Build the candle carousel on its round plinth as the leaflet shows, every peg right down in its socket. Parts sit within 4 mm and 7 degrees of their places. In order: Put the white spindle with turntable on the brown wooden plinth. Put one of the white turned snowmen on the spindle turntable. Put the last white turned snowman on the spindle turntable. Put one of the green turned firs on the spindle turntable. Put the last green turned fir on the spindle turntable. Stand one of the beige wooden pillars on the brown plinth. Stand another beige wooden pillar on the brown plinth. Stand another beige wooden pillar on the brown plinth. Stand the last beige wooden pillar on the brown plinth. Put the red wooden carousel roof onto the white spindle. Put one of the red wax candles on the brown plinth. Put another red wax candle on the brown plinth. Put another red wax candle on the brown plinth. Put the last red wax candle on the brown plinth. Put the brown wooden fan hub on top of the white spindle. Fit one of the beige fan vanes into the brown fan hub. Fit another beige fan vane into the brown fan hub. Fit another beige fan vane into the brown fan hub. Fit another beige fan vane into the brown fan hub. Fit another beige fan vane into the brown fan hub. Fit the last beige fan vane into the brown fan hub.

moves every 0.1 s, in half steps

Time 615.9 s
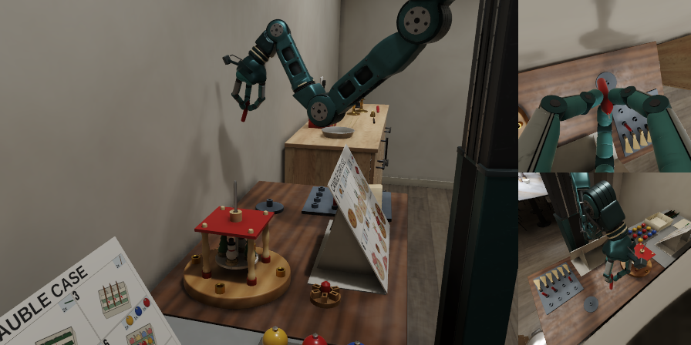C517 R490557613484591538586494550009t500489652i512507652m488507652e547555576

R483494473498496502500
R491498486498498502500
hold
hold
hold
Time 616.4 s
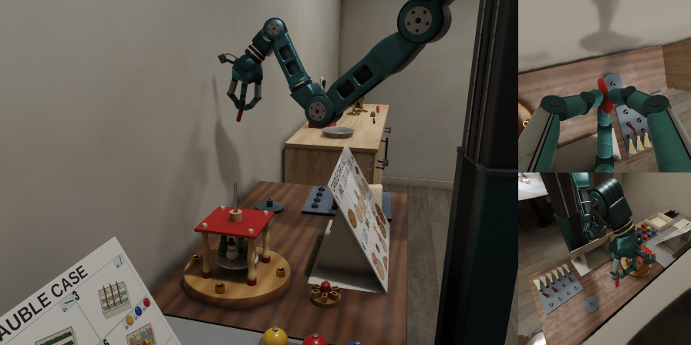C517 R487556608483592536585495552009t500489652i512507652m488507652e546555575

R493496486i490495495m511494494
R483492471498498500500
R471490447498494502500
R465490430496492502500
R460490410496490504500
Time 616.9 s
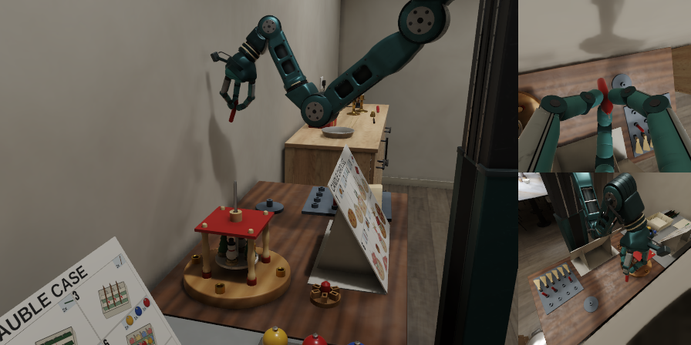C517 R481554597480592534583498556009t500489652i512507652m488507652e542554570

R457490400494488502500
R461494392492488502500
R467496391492488500500i490496495
R473504389494486500500i490496495
R475508389494486498500i490496495
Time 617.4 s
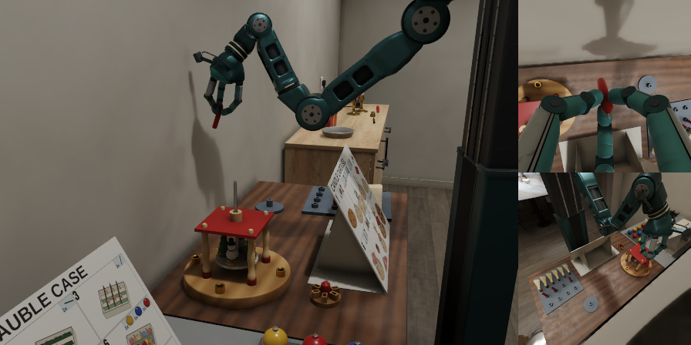C517 R472554571476593527577501564009t500489652i512507652m488507652e537554557

R481512389492486498500i490496495
R485516389492486496500i490496495
R491524388494484496500i490496495
R493528390494484494500i490496495
R497534392494482492500i490496495
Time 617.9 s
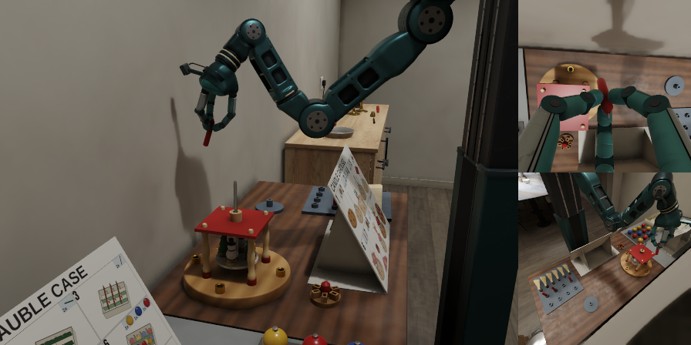C517 R469559539477596518567502574009t500489652i512507652m488507652e536556543

R501538394494482492500i490496495
R505546396496482492500i490496495
R507550400498482490500i490496495
R507558402497482488500i490496495
R508566408497482488500i490496495
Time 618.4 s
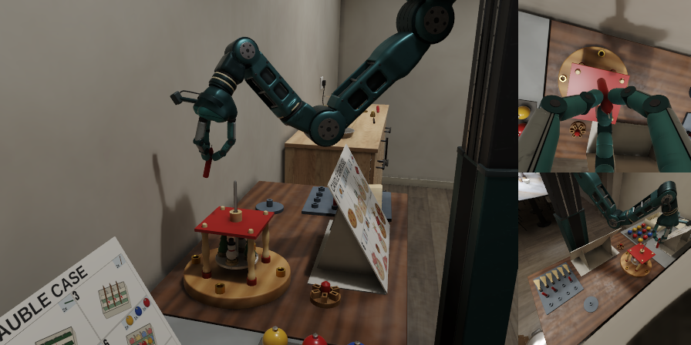C517 R471573513484598512554499584009t500489652i512507652m488507652e539558531

R510572413497482488500i490496495
R510578419497482488500i490496495
R511586427499482488500i490496495
R511592433499482488500i490496495
R509598443500484490500i490496495m512494493
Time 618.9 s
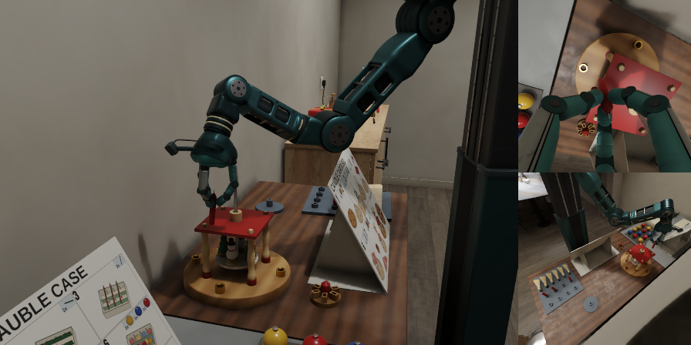C517 R474595493494599510540493592009t500489652i512507652m488507652e543560523

R508602452500486490500i490496495
R508602464500488492500i490496495
R509594474500490494500i490496495
R507582486500494494500i490496495m511494494
R506568492500496496500i490496495
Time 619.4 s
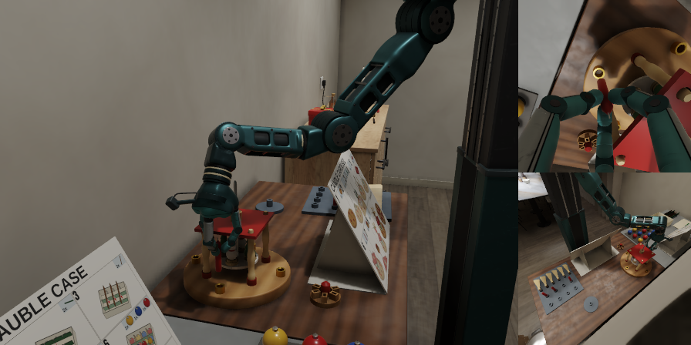C517 R476619485500599511531490594009t500489652i512507652m488507652e543559519

R504548498i490496495
R504530502i490496495
R502514502498500500500i490496495
R502508502i490496495
R500504500i490496495
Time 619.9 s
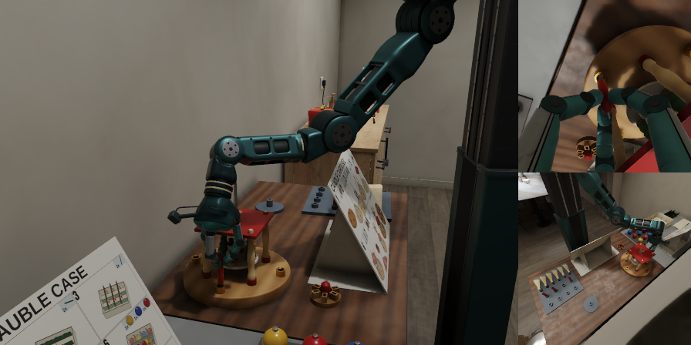C517 R477625485501599510530490595009t500489652i512507652m488507652e543559519

Ri490496495
Ri490496495
Ri490496495
Ri490496495
R498500500i490496495
R496502500i490496495
R496506500i490496495
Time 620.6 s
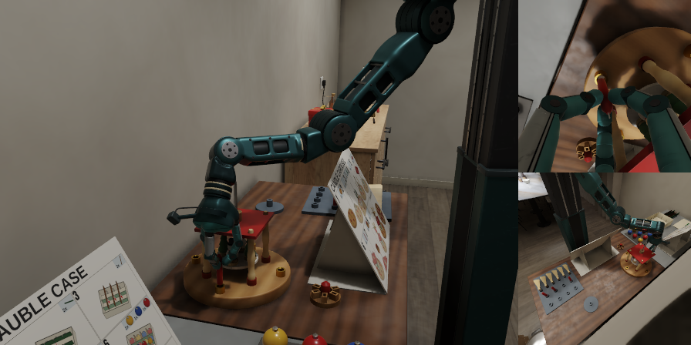C517 R476626485501599510530490595009t500489652i512507652m488507652e543559519

R498512500i490496495
R500516500i489496495
R500518500i489496495
R500516500i490496495
R500514500i489496495
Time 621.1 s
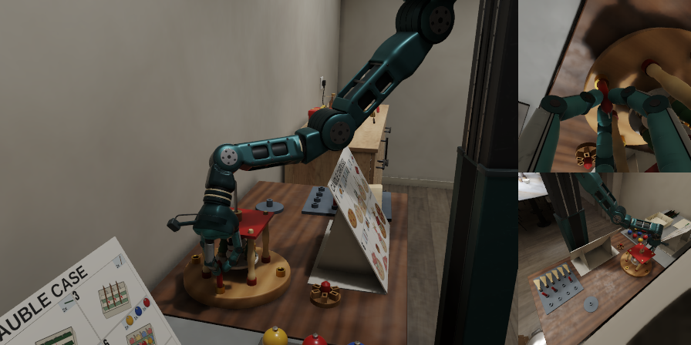C517 R476629485501599510530490595009t500489652i512507652m488507652e542558519

R500510500i489496495
Ri489496495
R500500500i489496495
Ri489496495
Rt500505497i492497496m509495495
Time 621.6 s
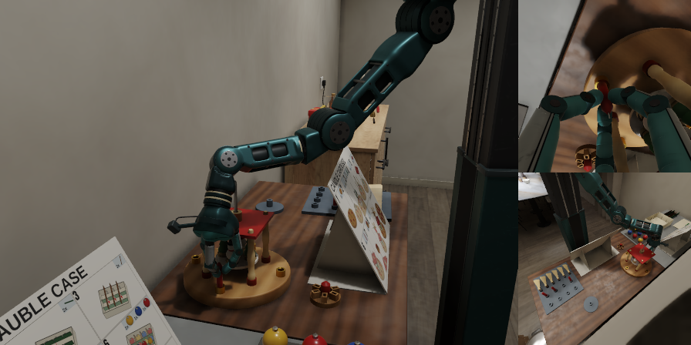C517 R476631485501599510530490595009t500489652i512507652m488507652e542558519

Rt500502499i497499499m503498499
Rt500499500i501500500m499500500
Rt500499500i501501500m499501500
Rt500498500i502501500m499501500
R500500500t500498500i502501500m498501500
Rt500493500i505503500m495503500
Rt500489500i508505500m492505500
Ri506504500
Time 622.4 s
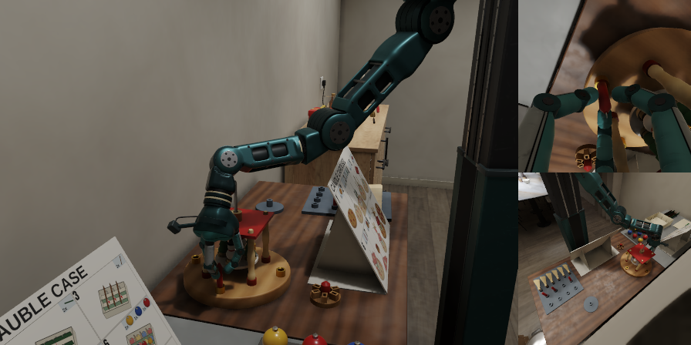C517 R476631485501599510530490595023t500481652i518510652m483510652e542558519

hold
hold
Rt500499500
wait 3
R500498500
R500494500
R500482500
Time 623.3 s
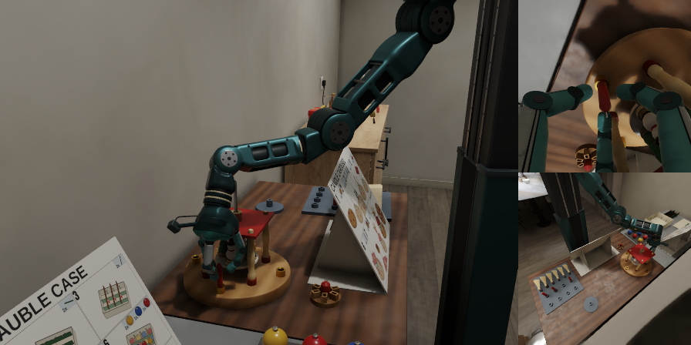C517 R476630485501599510530490595033t500475652i521512652m478513652e542558519

R500468500
R496450500
R492434502500502502500
R488414511500504508500
R485404521500506510500
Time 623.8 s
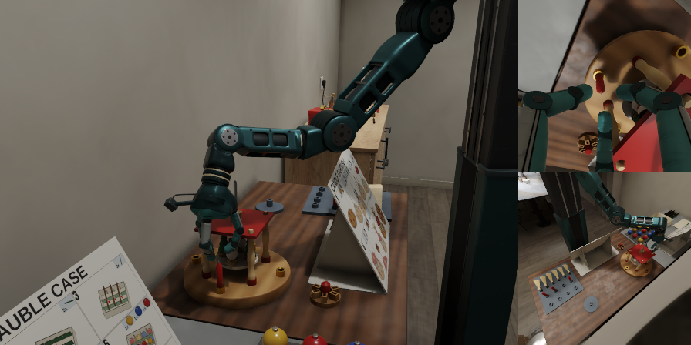C517 R475616486498599510532491594033t500475652i521512652m478513652e543559520

R484400537501506514500
R482400549503506516500
R483408563505506516500
R483416571507506518500
R486424581509506520500
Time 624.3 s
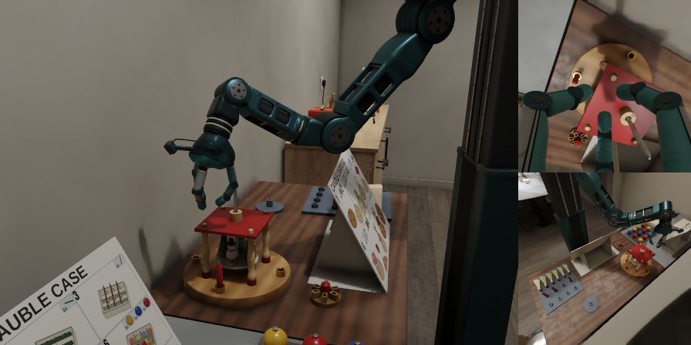C517 R470591499484598512538495592033t500475652i521512652m478513652e544561525

R486430587511506519500
R488436591513504519500
R489442595515504519500
R491448599517502517500
R493452600519502517500
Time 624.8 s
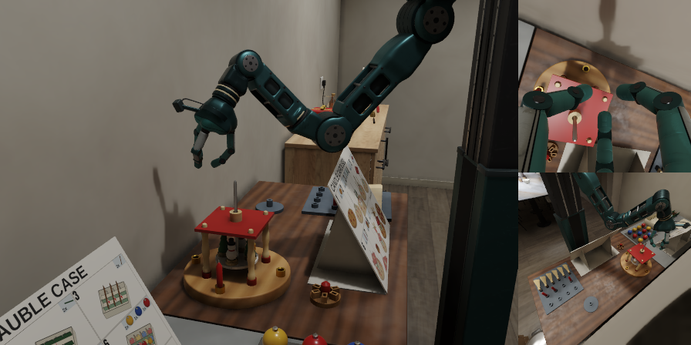C517 R467576521469592522542493590033t500475652i521512652m478513652e543562533

R497456602521500517500
R499460604523498517500
R501462604525498515500
R503464604527498513500
R505466606529496511500
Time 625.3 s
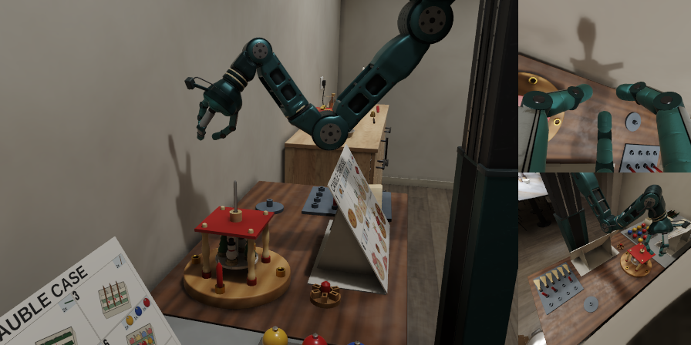C517 R466564551454579540543480588033t500475652i521512652m478513652e544563542

R507466606531494511500
R511468606533494510500
R515468605534492508500
R517470607538490504500
R519470605540490502500
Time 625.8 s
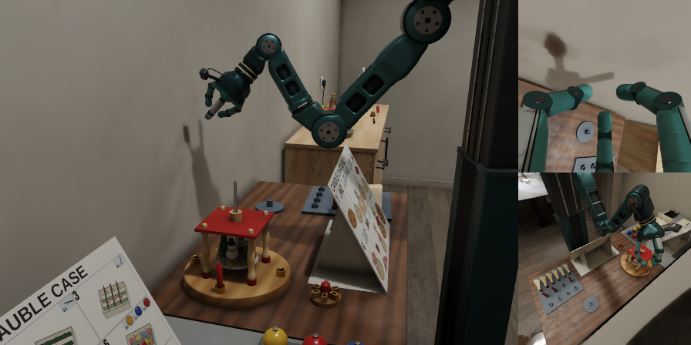C517 R468555579445561557539458582033t500475652i521512652m478513652e547564552

R521472605542488500500
R525472605544484498500
R527476601544482494500
R528478593544482492500
R526482577540484490500
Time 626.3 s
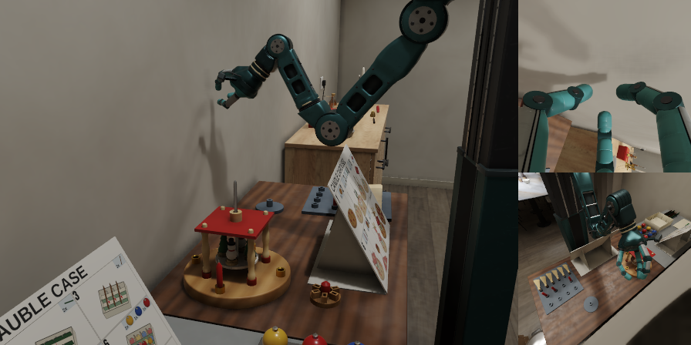C517 R474548606437538568527429565033t500475652i521512652m478513652e551565562

R523488561534486490500
R516492543526488493500
R511496529518492495500
R505498514
R502500504502500498500
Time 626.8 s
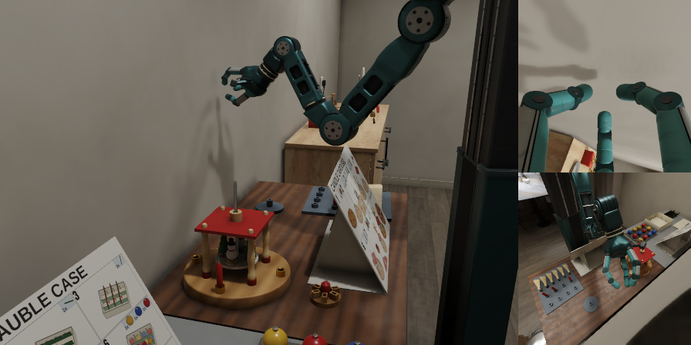C517 R478545616433528568517416551033t500475652i521512652m478513652e555566566

hold
hold
hold
hold
R505498512508496498500
R511498527516490493500
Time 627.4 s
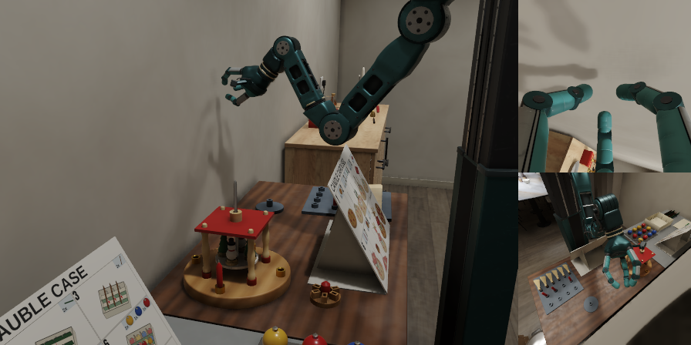C517 R478545617432527568516415550033t500475652i521512652m478513652e555566566

R522500545527484487500
R531502559535478480500
R537506566541472474500
R541512566543468470500
R545520560542466466500
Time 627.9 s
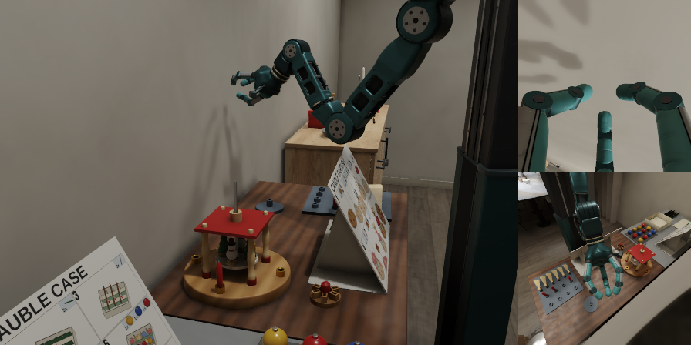C517 R485546631423521560491403522033t500475652i521512652m478513652e561567572

R547526554542464462500
R550534550538462460500
R552540546536462458500
R558546541532462458500
R562552537530462457500
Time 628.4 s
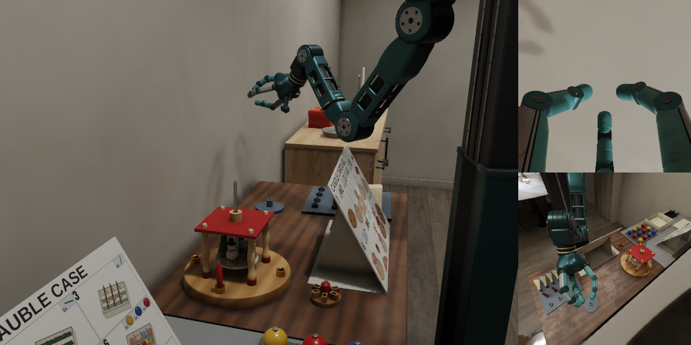C517 R497554643415530543460410484033t500475652i521512652m478513652e569567579

R568556535528460457500
R572560533524458455500
R578564532522458453500
R582564530520460453500
R585564528516460453500
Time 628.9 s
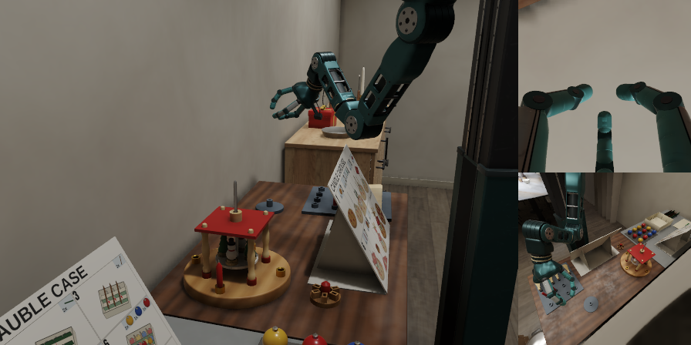C517 R518572652422559519442440445033t500475652i521512652m478513652e576567584

R589564528514460455500
R591562528510460457500
R591562526510462457500
R591560526508464458500
R591560526506466460500
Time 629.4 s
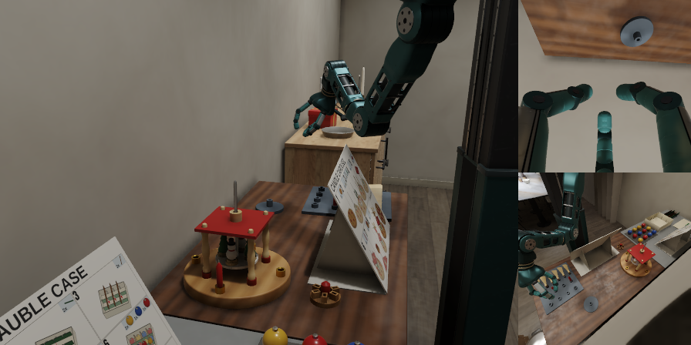C517 R542589659446584502448468420033t500475652i521512652m478513652e583566588

R591558528504466462500
R589562528502468462500
R588566530502470464500
R583568528500472468500
R573574527501474472500
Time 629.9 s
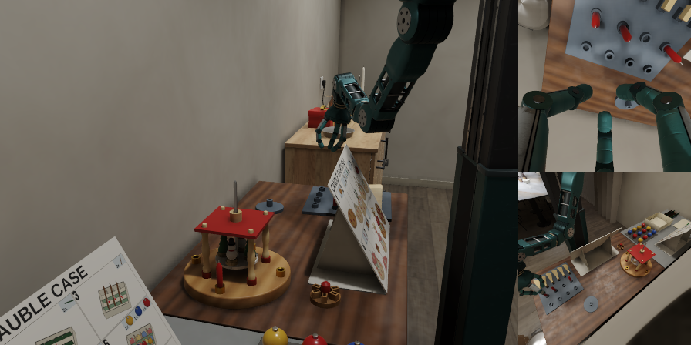C517 R566606666476597492466484407033t500475652i521512652m478513652e587564592

R559576523501480476500
R541574516501486482500
R525564511502492490500
R510546506502496496500
R504530502
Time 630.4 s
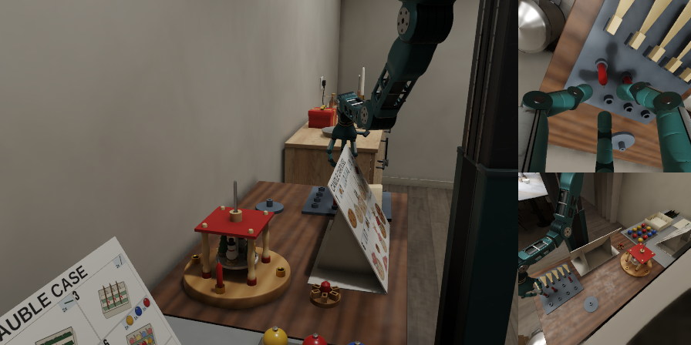C517 R576623670490599489475487404033t500475652i521512652m478513652e589563594

R500516500
R500510498
hold
hold
hold
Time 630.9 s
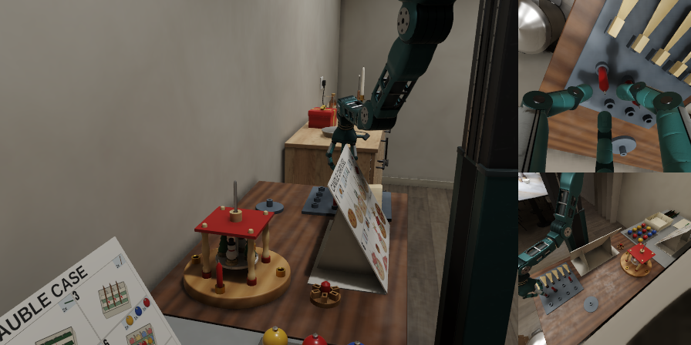C517 R576626670490599490475488404033t500475652i521512652m478513652e589563594

R500512500t500502500i498499500m502499500
R502524500t500508500i493496500m507496500
R502536500t500511500i490494500m510494500
R502538500t500511500i490494500m511494500
R500534500t500502499i496498498m504498498
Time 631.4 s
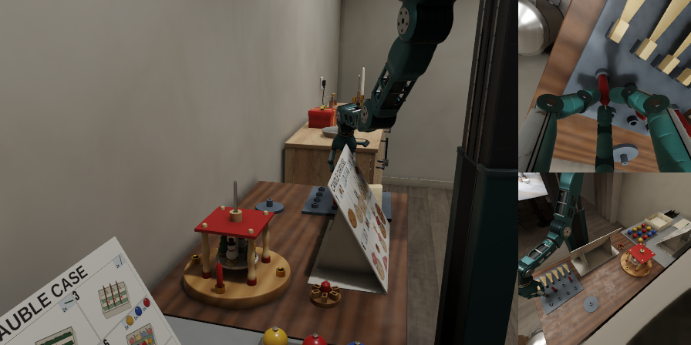C517 R577633670490599490475488404012t500486652i512507653m487507653e589562595

R500524500t500506498i492495496m508495496
R500512500t500508496i489494494m511494494
Rm510494495
hold
hold
Ri491495495
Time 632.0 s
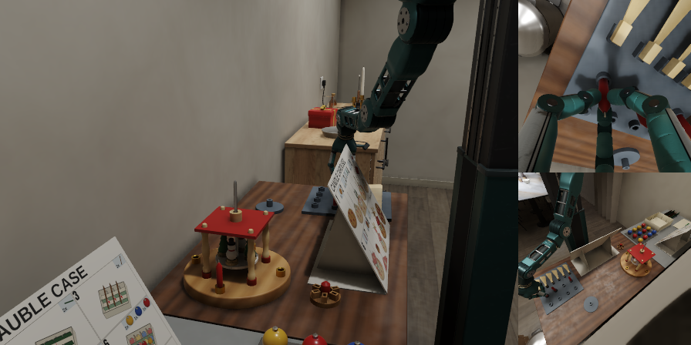C517 R577635670490599490475488404009t500487652i511506651m489507652e589562596

hold
hold
R500500498
R500488498
R498470500
R496446498
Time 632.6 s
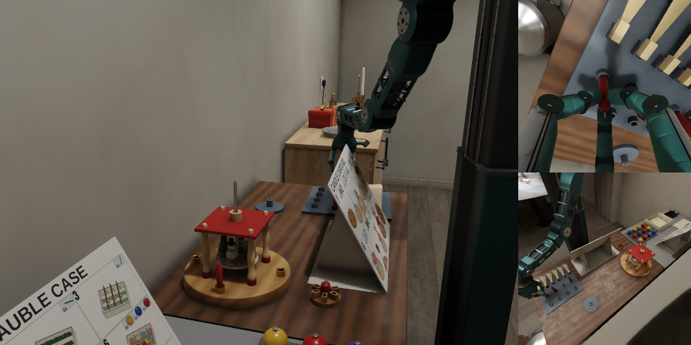C517 R577632670490599490475488404009t500487652i511506651m489507652e589563595

R494430490498498498500
R485418475496494498500
R472412459494490500500
R457422442490486500500
R443436431486480501500
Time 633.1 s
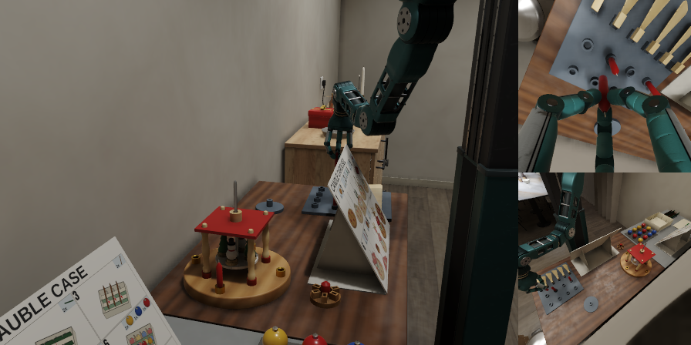C517 R570611661492599486483484403009t500487652i511506651m489507652e587566590

R430456425486476499500
R420472426486474499500
R414484426486472497500
R412492426486470497500t500508496m508494495
R410498428488470497500m508494495
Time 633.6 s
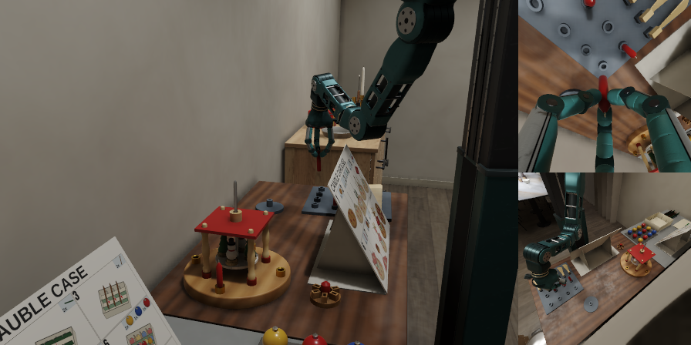C517 R551605643498597475504475403009t500487652i511506651m489507652e579568584

R411502430490470496500i492494495m508494495
R409504432492470496500i492494495m508494495
R409506432494470496500i492494496m508494496
R409508432494472498500i492494496m508493496
R411508430496472498500i492494495m508493495
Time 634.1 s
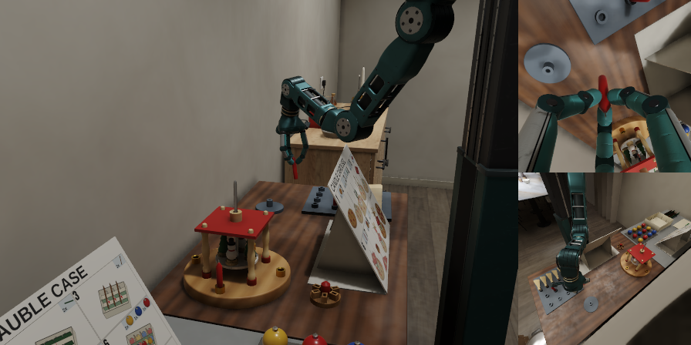C517 R528606625509595469528468409009t500487652i511506652m489507652e568567578

R417506432498474500500i492494495m508493495
R425506436500476500500i492494495m508493495
R437506445500480500500i492494495m508493495
R450504456500482502500i492494495m508493495
R464502468500488502500i492494495m508493495
